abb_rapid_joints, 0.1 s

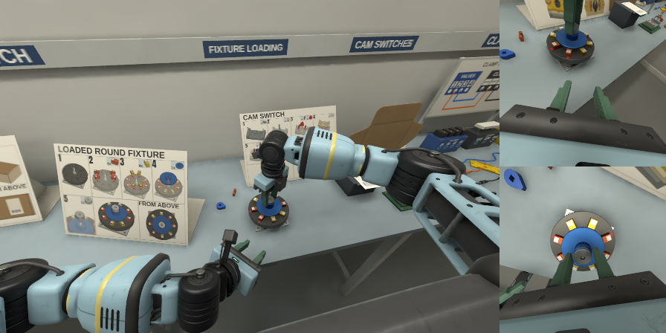R joints 90 32 -87 88 80 -87 -158, 508 -168 90, -1 0 -100, 55 -83 0, 38. L joints 72 22 -100 124 4 -64 -109, 355 -78 75, 56 -60 -57, -73 -68 0, 42. Torso joints 499. Base. Head -12 40. Camera 122 -18 573, 75 -16 -64, -21 -98 0
T_ROB_R: MoveAbsJ [90.2,32.2,-86.7,87.9,80.2,-86.8,-158.0], vmax, fine, tool0;
T_ROB_R: g_MoveTo 37.5;
T_ROB_L: MoveAbsJ [71.8,22.0,-99.9,124.2,3.6,-63.8,-109.0], vmax, fine, tool0;
T_ROB_L: g_MoveTo 42.4;
Set_torso [498.9];
Set_base [0.0,0.0,0.0];
Set_head [-12.0,39.9];

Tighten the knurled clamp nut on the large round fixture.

T_ROB_R: MoveAbsJ [90.9,32.3,-87.3,88.0,80.7,-86.5,-147.4], vmax, fine, tool0;
T_ROB_R: g_MoveTo 0.0;
T_ROB_L: MoveAbsJ [72.0,22.0,-99.9,124.4,3.7,-64.0,-109.1], vmax, fine, tool0;
Set_torso [498.1];
Set_base [0.1,0.0,0.0];
